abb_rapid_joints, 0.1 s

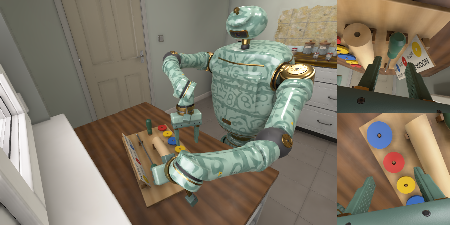R joints 113 -5 -104 72 -98 84 -22, 509 110 109, 4 14 -99, 95 -32 -1, 66. L joints 75 23 -36 48 123 -110 -47, 657 171 87, 2 -72 -69, 99 -6 10, 41. Torso joints 251. Base. Camera 807 528 520, -41 -78 -48, -87 49 -5
T_ROB_R: MoveAbsJ [112.8,-5.3,-104.5,71.6,-98.5,84.1,-21.7], vmax, fine, tool0;
T_ROB_R: g_MoveTo 66.3;
T_ROB_L: MoveAbsJ [75.0,22.6,-36.1,48.1,123.4,-109.7,-47.3], vmax, fine, tool0;
T_ROB_L: g_MoveTo 40.9;
Set_torso [250.8];
Set_base [0.0,0.0,0.0];

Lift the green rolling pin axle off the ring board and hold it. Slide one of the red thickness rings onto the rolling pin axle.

T_ROB_R: MoveAbsJ [109.5,-6.5,-106.0,70.4,-99.9,81.5,-20.6], vmax, fine, tool0;
T_ROB_L: MoveAbsJ [73.2,20.1,-36.4,47.7,120.0,-105.9,-49.4], vmax, fine, tool0;
